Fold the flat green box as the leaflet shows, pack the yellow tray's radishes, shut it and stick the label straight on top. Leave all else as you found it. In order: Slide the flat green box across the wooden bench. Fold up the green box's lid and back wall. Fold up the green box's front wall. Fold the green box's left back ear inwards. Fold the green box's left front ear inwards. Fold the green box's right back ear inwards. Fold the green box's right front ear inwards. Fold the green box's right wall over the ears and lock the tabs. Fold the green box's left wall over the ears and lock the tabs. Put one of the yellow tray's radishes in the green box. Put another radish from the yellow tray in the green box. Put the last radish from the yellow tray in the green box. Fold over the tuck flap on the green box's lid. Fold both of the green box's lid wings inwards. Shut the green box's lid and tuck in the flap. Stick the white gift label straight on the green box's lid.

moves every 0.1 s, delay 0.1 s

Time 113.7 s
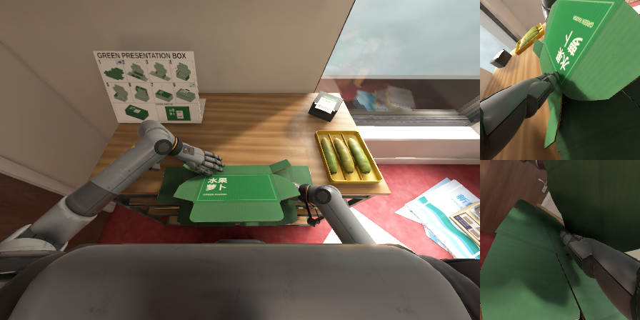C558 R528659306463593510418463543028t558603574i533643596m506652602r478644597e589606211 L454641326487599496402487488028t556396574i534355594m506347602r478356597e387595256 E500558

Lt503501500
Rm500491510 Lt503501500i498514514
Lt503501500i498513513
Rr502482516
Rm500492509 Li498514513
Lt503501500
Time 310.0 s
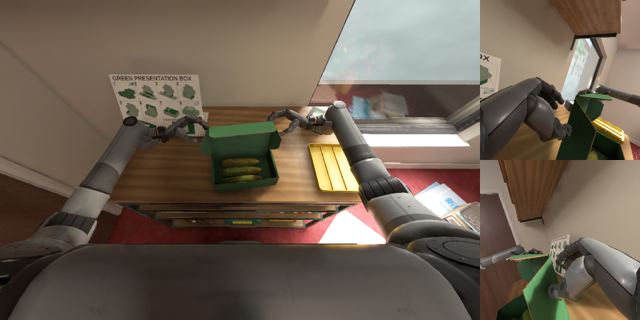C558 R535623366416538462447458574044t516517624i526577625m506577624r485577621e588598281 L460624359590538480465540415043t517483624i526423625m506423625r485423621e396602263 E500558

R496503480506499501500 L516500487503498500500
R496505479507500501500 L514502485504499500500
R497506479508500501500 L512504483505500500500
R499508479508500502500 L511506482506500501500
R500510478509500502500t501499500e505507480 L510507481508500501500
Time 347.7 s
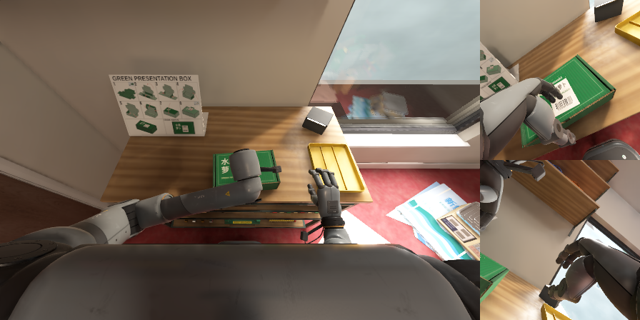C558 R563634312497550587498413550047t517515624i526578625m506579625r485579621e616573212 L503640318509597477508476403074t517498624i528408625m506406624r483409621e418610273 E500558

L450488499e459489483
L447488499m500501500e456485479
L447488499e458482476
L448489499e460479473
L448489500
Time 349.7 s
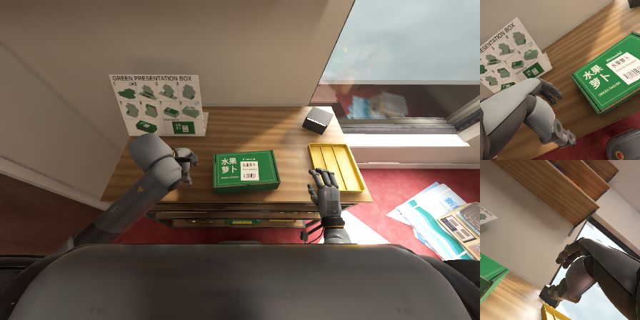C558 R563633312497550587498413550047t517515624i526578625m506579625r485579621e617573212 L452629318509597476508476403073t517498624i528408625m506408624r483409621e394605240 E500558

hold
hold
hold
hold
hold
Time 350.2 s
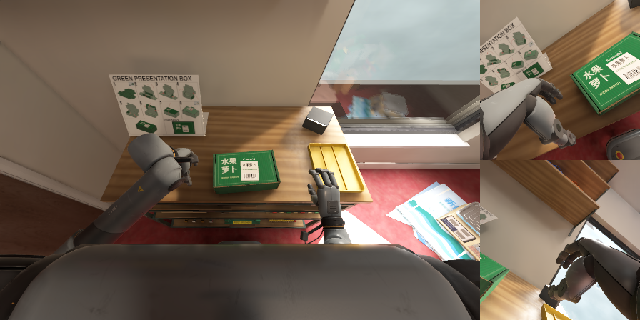C558 R563633312497550587498413550047t517515624i526578625m506579625r485579621e616573212 L452629318509597476508476403073t517498624i528408625m506408624r483409621e394605240 E500558

done
